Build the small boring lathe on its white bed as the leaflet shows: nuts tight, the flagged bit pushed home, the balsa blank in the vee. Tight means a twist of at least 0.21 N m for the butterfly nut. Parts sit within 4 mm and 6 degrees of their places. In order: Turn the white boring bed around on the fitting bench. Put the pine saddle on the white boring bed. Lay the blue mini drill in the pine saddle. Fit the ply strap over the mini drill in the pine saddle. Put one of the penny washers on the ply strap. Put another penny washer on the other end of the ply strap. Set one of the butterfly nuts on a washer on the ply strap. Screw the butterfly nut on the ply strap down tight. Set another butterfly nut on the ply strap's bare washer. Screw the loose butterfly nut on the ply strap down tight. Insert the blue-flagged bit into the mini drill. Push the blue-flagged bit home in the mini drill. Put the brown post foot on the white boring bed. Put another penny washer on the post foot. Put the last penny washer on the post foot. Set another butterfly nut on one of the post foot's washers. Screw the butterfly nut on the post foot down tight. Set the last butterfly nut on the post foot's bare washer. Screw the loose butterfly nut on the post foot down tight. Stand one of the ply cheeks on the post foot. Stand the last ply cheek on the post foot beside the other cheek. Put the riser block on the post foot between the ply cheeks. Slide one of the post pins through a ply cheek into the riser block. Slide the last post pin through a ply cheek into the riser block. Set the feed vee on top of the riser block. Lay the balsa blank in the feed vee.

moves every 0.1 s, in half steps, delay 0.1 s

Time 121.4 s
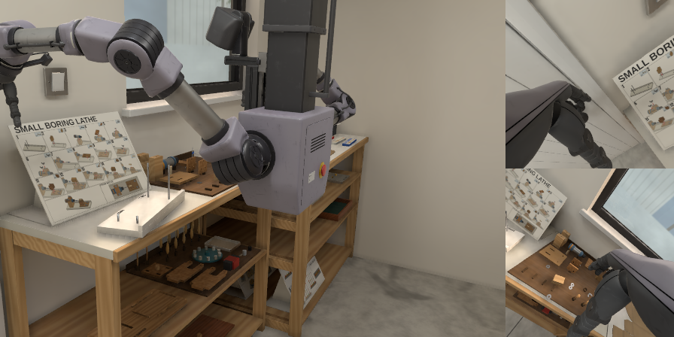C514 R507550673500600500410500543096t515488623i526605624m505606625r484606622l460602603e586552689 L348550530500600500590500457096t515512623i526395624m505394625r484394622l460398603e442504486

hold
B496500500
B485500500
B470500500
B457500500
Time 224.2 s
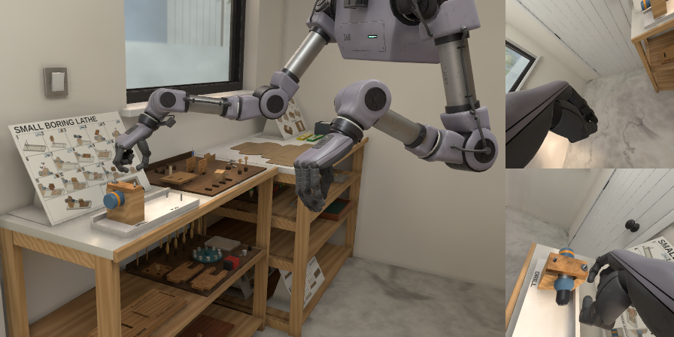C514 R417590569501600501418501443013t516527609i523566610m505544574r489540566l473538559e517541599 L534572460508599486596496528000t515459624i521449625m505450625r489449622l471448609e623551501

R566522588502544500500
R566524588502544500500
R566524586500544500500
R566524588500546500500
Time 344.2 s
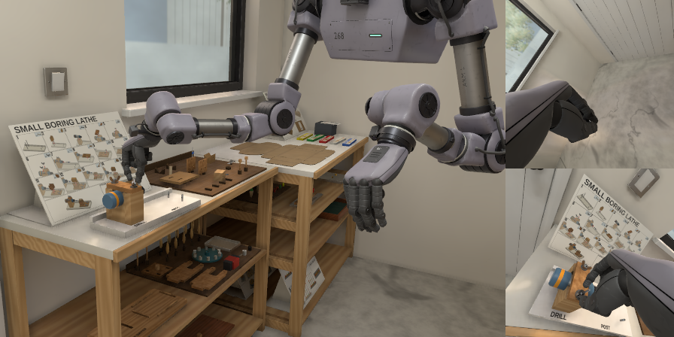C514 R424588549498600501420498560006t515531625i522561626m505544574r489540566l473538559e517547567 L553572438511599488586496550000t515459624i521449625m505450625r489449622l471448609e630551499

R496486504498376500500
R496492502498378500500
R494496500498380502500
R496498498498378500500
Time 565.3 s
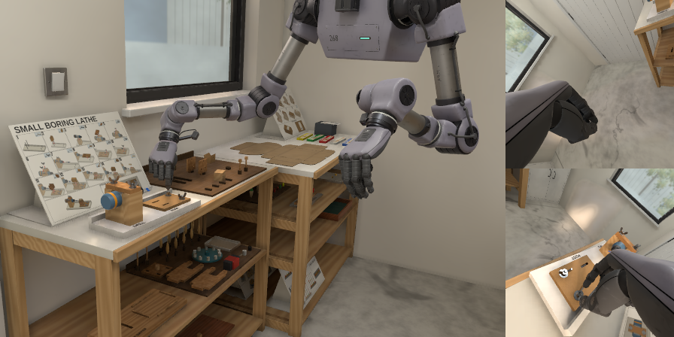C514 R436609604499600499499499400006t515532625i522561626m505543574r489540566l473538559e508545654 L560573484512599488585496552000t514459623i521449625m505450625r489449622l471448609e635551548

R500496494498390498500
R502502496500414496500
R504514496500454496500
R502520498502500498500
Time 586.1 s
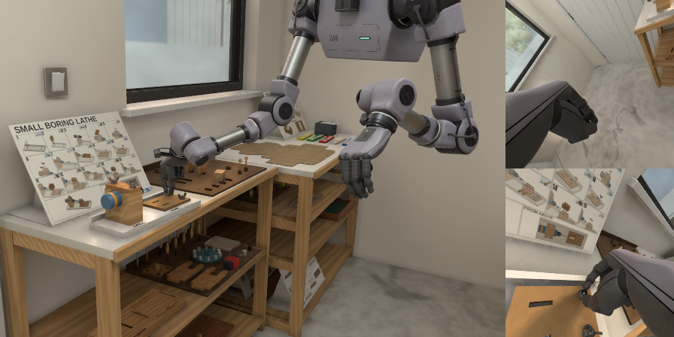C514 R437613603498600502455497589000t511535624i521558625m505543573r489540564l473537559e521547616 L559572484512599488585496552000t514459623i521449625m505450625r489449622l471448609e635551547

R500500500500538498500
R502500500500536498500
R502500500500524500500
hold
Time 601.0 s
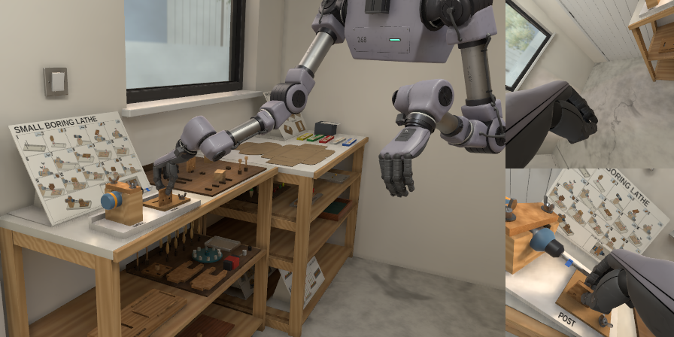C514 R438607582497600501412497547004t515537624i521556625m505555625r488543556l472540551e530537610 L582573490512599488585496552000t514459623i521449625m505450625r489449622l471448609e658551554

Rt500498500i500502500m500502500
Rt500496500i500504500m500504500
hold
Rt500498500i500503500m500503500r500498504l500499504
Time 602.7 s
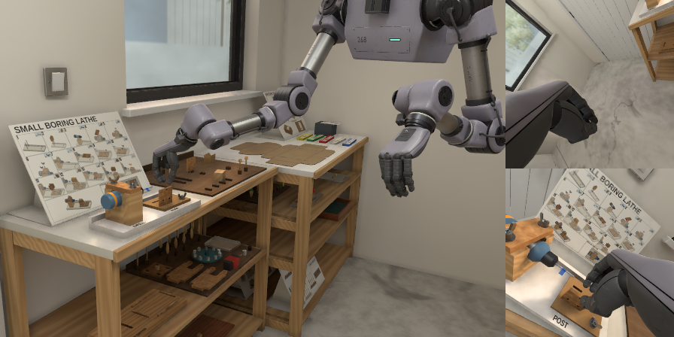C514 R439599582496600501412496547014t515533624i522561625m505561625r489540566l473538559e532539611 L582573490512599488585496552000t514459623i521449625m505450625r489449622l471448609e658551554

R501492548500498500500
R503492576
R504490594
R505490602
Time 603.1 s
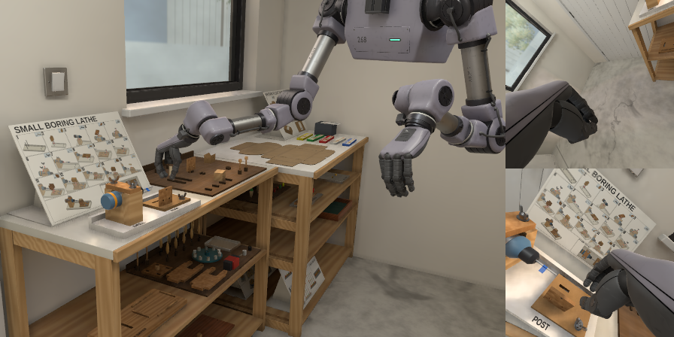C514 R439597593496600501411496546017t515531624i522563625m505563625r489540566l473538559e535543617 L582572490512599489585496552000t514459623i521449625m505450625r489449622l471448609e658551554

R505490606500500498500
R505492606
R505494606500498498500
R505496604
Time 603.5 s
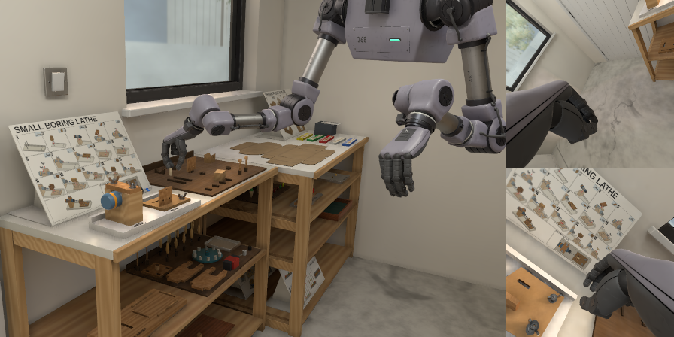C514 R440595616497600500411497546017t515531624i522563625m505563625r489540566l473538559e538549635 L582572490512599489585496552000t514459623i521449625m505450625r489449622l471448609e658551554

R503498606
R503500608
R505500606
R505500608500498498500
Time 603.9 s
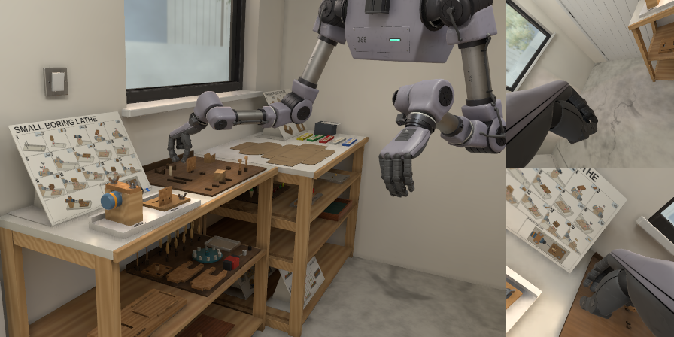C514 R441595638498600500411498545018t515531624i522563625m505563625r489540566l473538559e540550655 L582572490512599489585496552000t514459623i521449625m505450625r489449622l471448609e658551554

R505502608
R505504606
R505508606
R503508606
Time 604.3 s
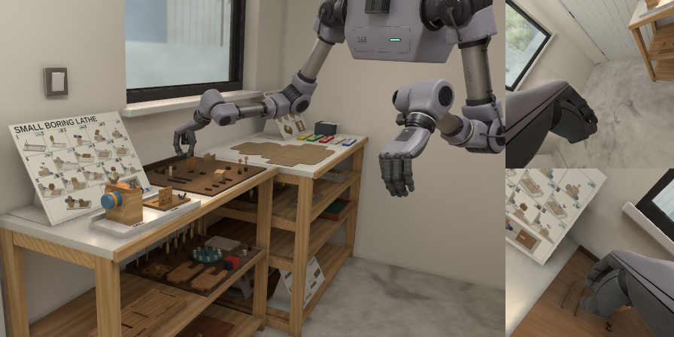C514 R442596660498600500410499544018t515531624i522563625m505563625r489540566l473538559e541544678 L582572490512599489585496552000t514459623i521449625m505450625r489449622l471448609e658551554

R503510606500500498500
R505512608500498498500
R505514602
R504514594
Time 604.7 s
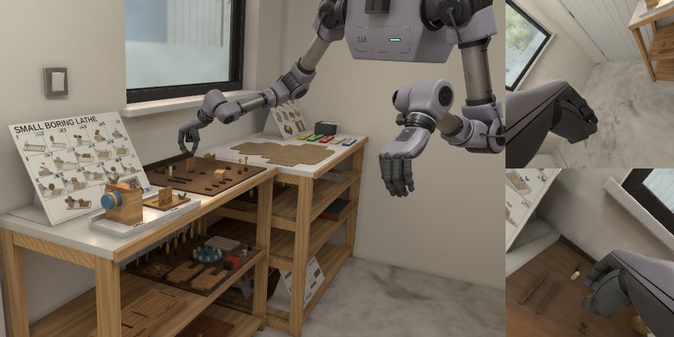C514 R443598682500600500410500543018t515531624i522563625m505563625r489540566l473538559e541532697 L582573490512599489585496552000t514459623i521449625m505450625r489449622l471448609e658551554

R503512580
R504510560
R503508544
R502504524
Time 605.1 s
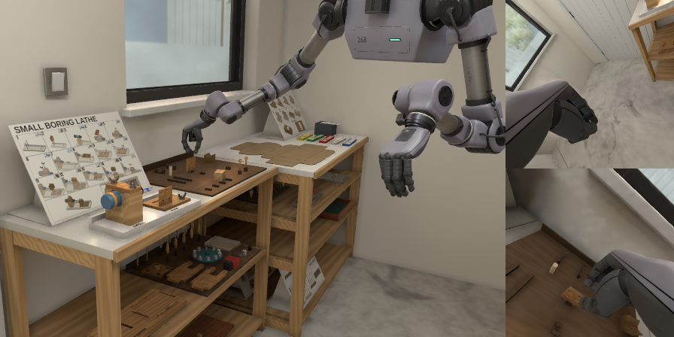C514 R444601698500600500410500543018t515531624i522563625m505563625r489540566l473538559e541524706 L582573490512599489585496552000t514459623i521449625m505450625r489449622l471448609e658551554

hold
hold
hold
R495518490500500498500
R493536482
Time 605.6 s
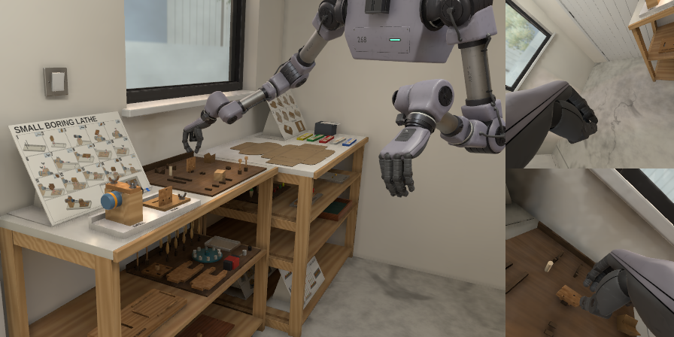C514 R444601700499600500410499543018t515531624i522563625m505563625r489540566l473538559e541522708 L582573490512599488585496552000t514459623i521449625m505450625r489449622l471448609e658551554

R493542482
R497534492
R498520498
R500508498
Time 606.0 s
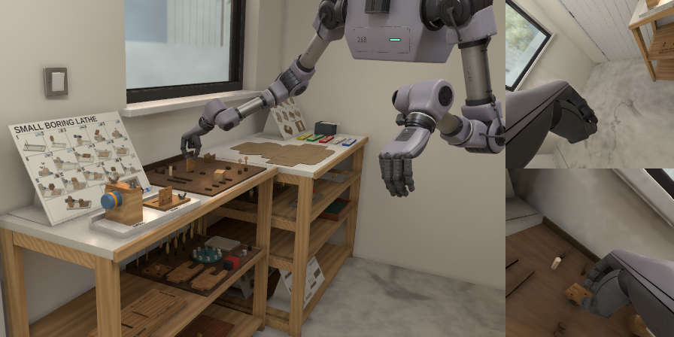C514 R443608697501600500410501543018t515531624i522563625m505563625r489540566l473538559e541530700 L582572490512599488585496552000t514459623i521449625m505450625r489449622l471448609e658551554

hold
hold
Rt500501500i500498500m500499500
Rt500504500i500495500m500495500
Ri499495500
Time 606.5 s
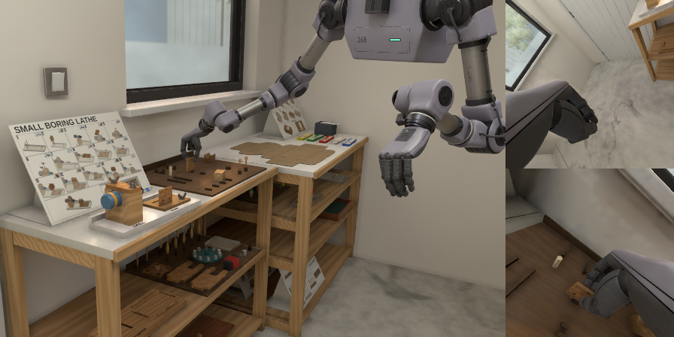C514 R443609697500600500410500543017t515531624i522563625m505563625r489540566l473538559e541531699 L582573490512599488585496552000t514459623i521449625m505450625r489449622l471448609e658551554

Rt500504500i499494500m500495500
Rt500503500i499494500m500495500
Rt500503500i499494499m500495500
Rt500503500i499495499m500495500
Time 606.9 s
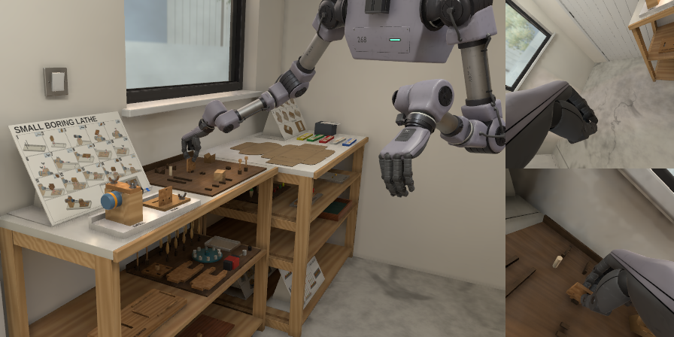C514 R443609697500600500410500543006t515535624i521556626m505557625r489540566l473538559e541531699 L582573490512599488585496552000t514459623i521449625m505450625r489449622l471448609e658551554

Rt500501500i500498500m500499500
Rt501509497i500496498m500497498r500500499l500500499
R500500500t502517494i499492497m500494496r500500497l500500497
Rt503521491i499489495m500491494
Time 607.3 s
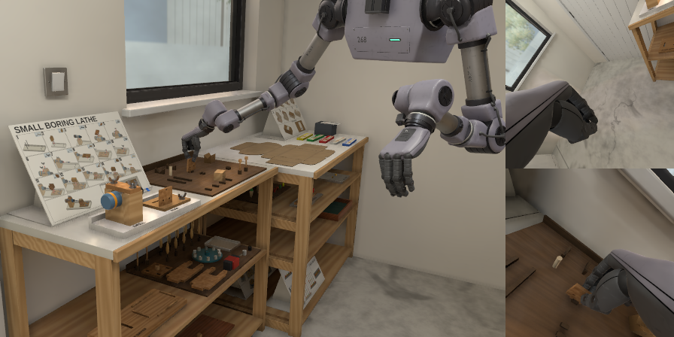C514 R443609697500600500410500543003t515536624i521554626m505554626r489540565l473538559e541531699 L582573490512599488585496552000t514459623i521449625m505450625r489449622l471448609e658551554

Rt502519492m500491495r500500497
Rt502519492i499488495r500500497l500500498
Rl500500498
Rr500500497l500500498
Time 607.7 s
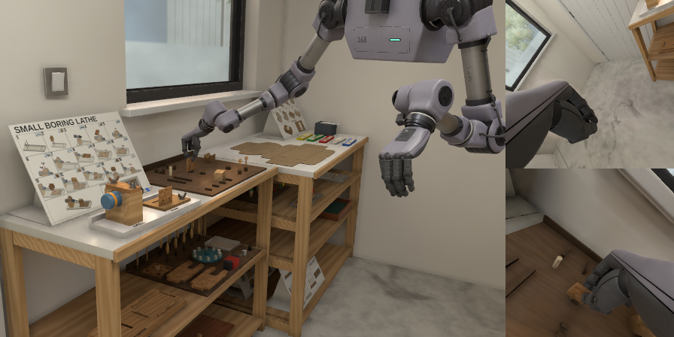C514 R443609697500600500410500543001t515538623i521553625m505553624r489540561l473538556e541531699 L582573490512599488585496552000t514459623i521449625m505450625r489449622l471448609e658551554

Rr500501497l500501498
R500494500
R500488500r500501498l500501498
R500482502
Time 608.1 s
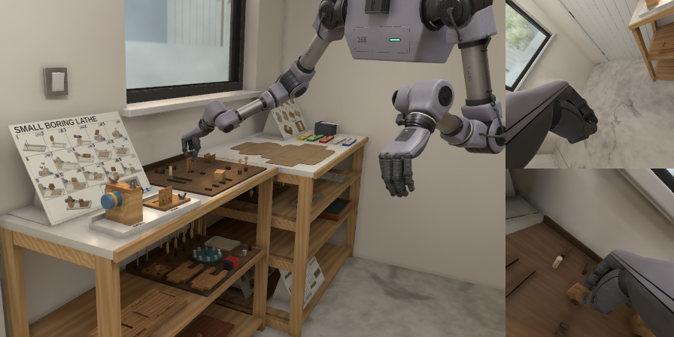C514 R443609697500600500410500543001t515538623i521553625m505553624r488541558l473539553e541531699 L582572490512599488585496552000t514459623i521449625m505450625r489449622l471448609e658551554

R500480500
R500476500r500501499l500501499
R500476494
R496474470500500496500
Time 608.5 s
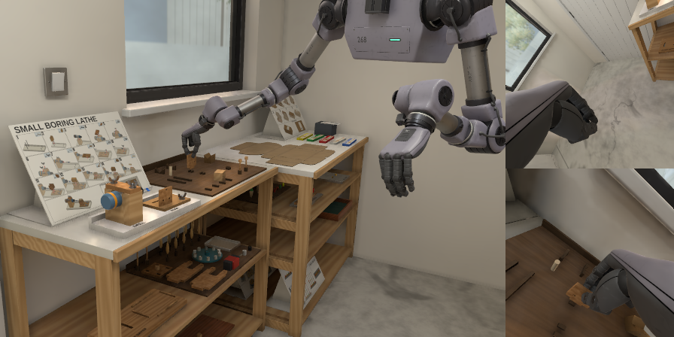C514 R443605697500600500410500543001t515538623i521553625m505553624r488541557l472539552e541528702 L582572490512599488585496552000t514459623i521449625m505450625r489449622l471448609e658551554

R490472439498500494500
R484468413496500494500
R486468401496502494500
R483472395495502492500
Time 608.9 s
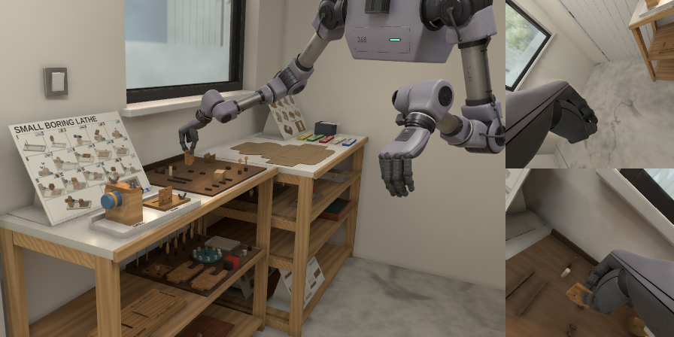C514 R441599686503600498410503544001t515538623i521553625m505553624r488542556l472540551e539529699 L582573490512599488585496552000t514459623i521449625m505450625r489449622l471448609e658551554

R483476393495502492500
R483478393495502492500
R485482391495502492500
R483488391497500492500
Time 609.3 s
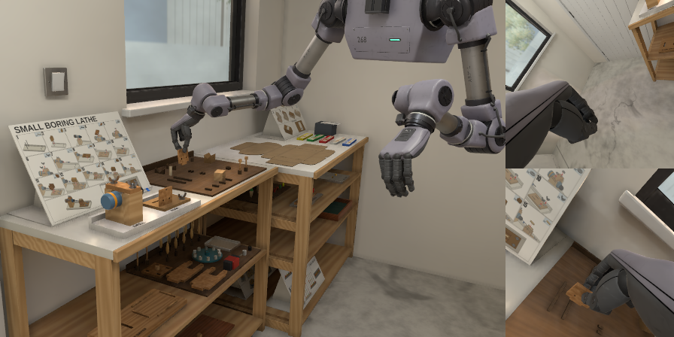C514 R438593663508600495411509545001t515538623i521553625m505553624r488542556l472540551e534539683 L582573490512599488585496552000t514459623i521449625m505450625r489449622l471448609e657551554

R483492393498500494500
R483494391496502494500
R485496391496502494500
R483498391495502492500
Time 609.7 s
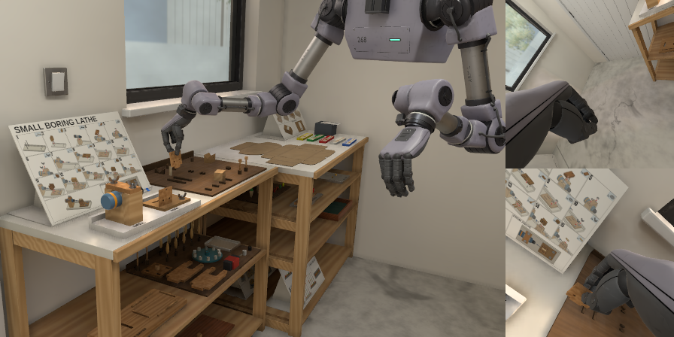C514 R435591641513599492412515545001t515538623i521553625m505553624r488542556l472540551e528544660 L582572490512599488585496552000t514459623i521449625m505450625r489449622l471448609e657551554

R483502389495502492500
R483508391498502494500
R485514393498502494500
R485522393496502494500
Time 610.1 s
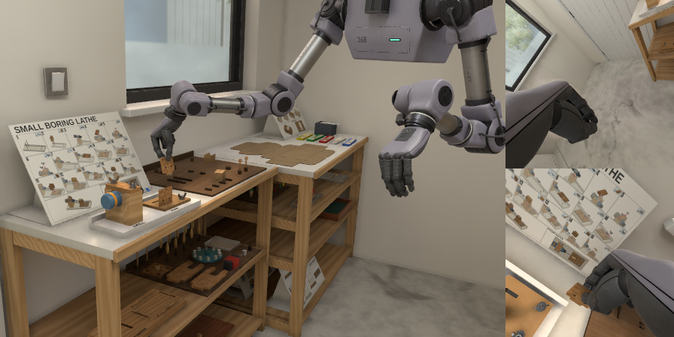C514 R431592618518598489414521546001t515538623i521553625m505553624r488542556l472540551e522541638 L582572490512599488585496552000t514459623i521449625m505450625r489449622l471448609e657551554

R483528399496502494500
R486530407496502494500
R487528419
R493532446498500498500
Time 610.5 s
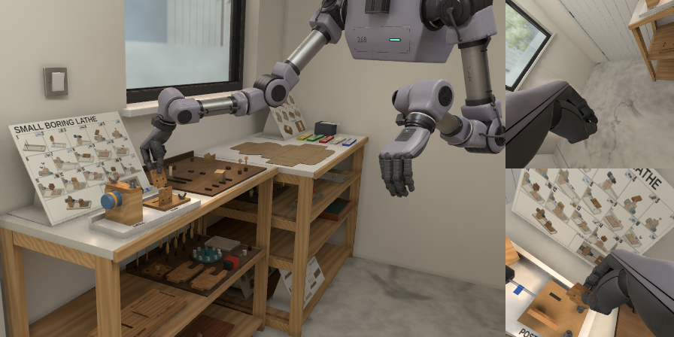C514 R428597596523596486416526547001t515538623i521553625m505553624r488542556l472540551e515531619 L582572490512599488585496552000t514459623i521449625m505450625r489449622l471448609e657551554

R498532472
R499522492
hold
hold
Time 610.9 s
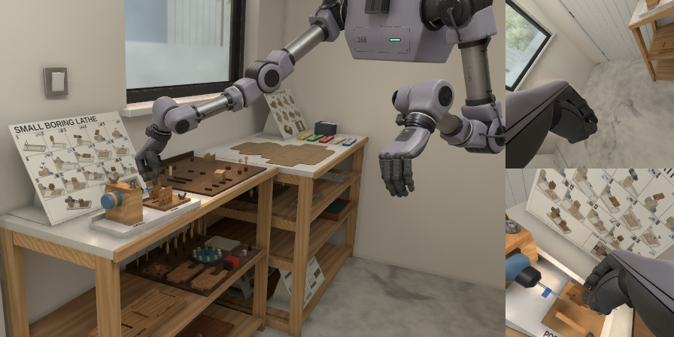C514 R427603588524596485416528546001t515538623i521553625m505553625r488542556l472540551e509521611 L582573490512599488585496552000t514459623i521449625m505450625r489449622l471448609e658551554

hold
hold
hold
R502502500502500504500
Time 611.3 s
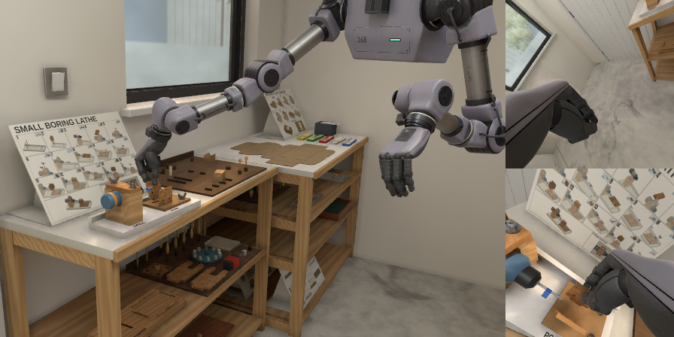C514 R427603588523596485416528546001t515538623i521553625m505553625r488542556l472540551e509521611 L582573490512599488585496552000t514459623i521449625m505450625r489449622l471448609e658551554

R504504500505500512500
R504508500505500512500
R502510502
R496506502
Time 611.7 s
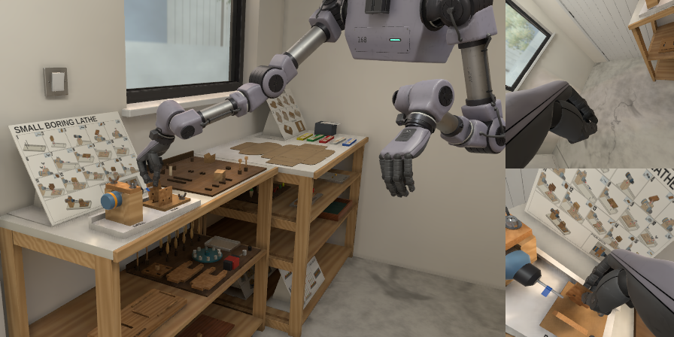C514 R428604588518598488414521547001t515538623i521553625m505553625r488542556l472540551e512525612 L582573490512599488585496552000t514459623i521449625m505450625r489449622l471448609e658551554

R494504502500500502500
R496504500502500506500
R504502498509500513500
R512504493511500519500
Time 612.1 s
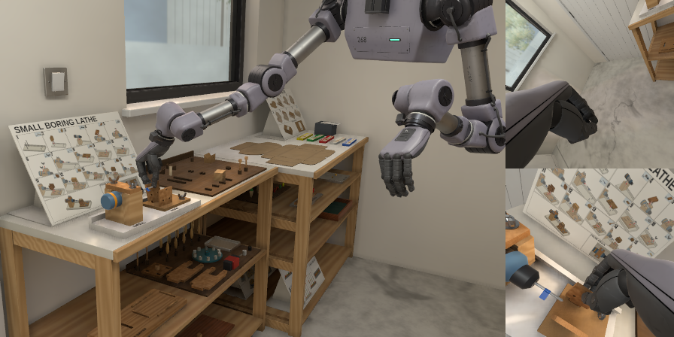C514 R427605589515598489414518547000t515538623i521553625m505553625r488542556l472540551e512525611 L582572490512599488585496552000t514459623i521449625m505450625r489449622l471448609e658551554

R516506493511500519500
R514506493509500517500
R512506493509500517500
R512506493507500516500
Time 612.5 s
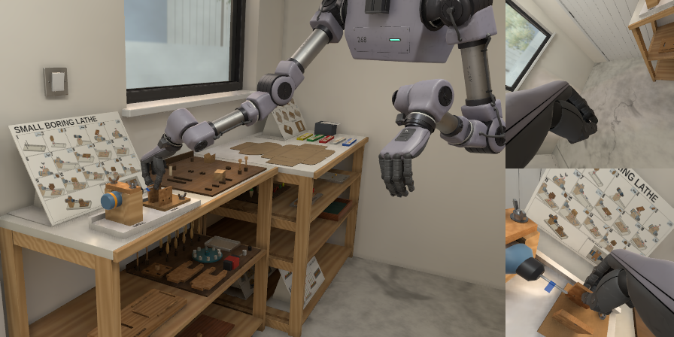C514 R429606587501600497412502548000t515538623i521553625m505554625r488542556l472540551e519531612 L582573490512599488585496552000t514459623i521449625m505450625r489449622l471448609e658551554

hold
hold
Rt503518493m500492496r500501500l500500499
Rt501509497i500494498m500496498
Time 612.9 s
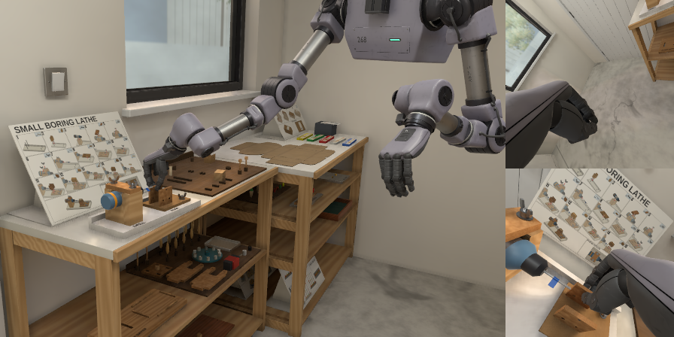C514 R430606587496600499412497548001t515538623i521553625m505554625r488542556l472540551e522533611 L582573490512599488585496552000t514459623i521449625m505450625r489449622l471448609e658551554

Rt500499500i500501500m500499500r500499500l500500501
Rm500501500r500499500l500500501
Ri500501500
Rt500500499i500501500m500501500
Rt500499500i500501500m500502500
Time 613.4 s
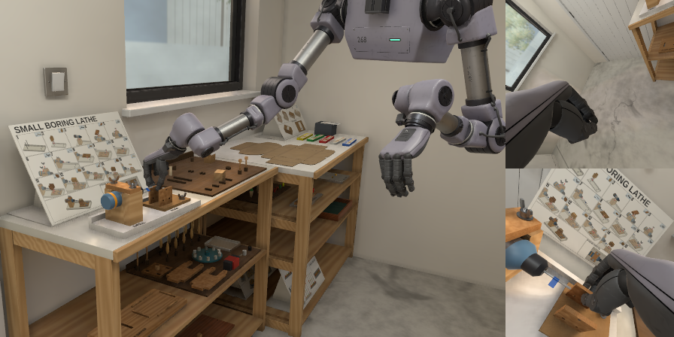C514 R430606587496600499412497548004t515536624i521555626m505555625r488542556l472540552e522533611 L582573490512599488585496552000t514459623i521449625m505450625r489449622l471448609e658551554

Rt500496500i500504500m500504500
hold
Ri500504500m500504500r500499503l500499502
Rt500499501i500503500r500499505l500499504
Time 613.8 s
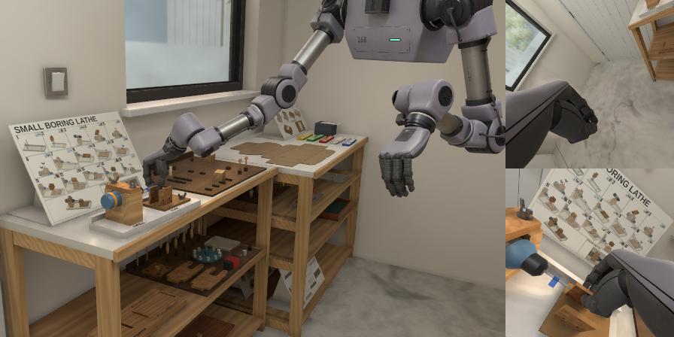C514 R430606587496600499412497548011t515533623i521558626m505558625r488542556l472540552e522533611 L582573490512599488585496552000t514459623i521449625m505450625r489449622l471448609e658551554

R502490498t500500501r500498506l500499505
R502474498r500499506l500499504
R500464500r500500505l500499504
R500458500502500500500r500500503
